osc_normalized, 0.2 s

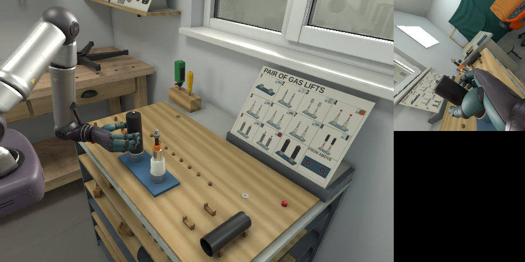R 452 43 146, 97 -25 1, -25 -97 0, 61, tips 15 9 125, 20 85 126, 4 84 126, -13 85 122, -28 89 109. Base. Camera 101 -680 629, 57 64 -52, 77 -64 5

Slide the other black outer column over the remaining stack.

[-0.132, 0.024, 0.099, 0.004, 0.043, 0.000, -0.26, 0.000, 0.000, 0.000, 0.000, 0.000, 0.000, 0.000, 0.000, 0.000, 0.000, 0.000, 0.000, 0.001, -0.019, 0.002, 0.000, 0.000, 0.000]
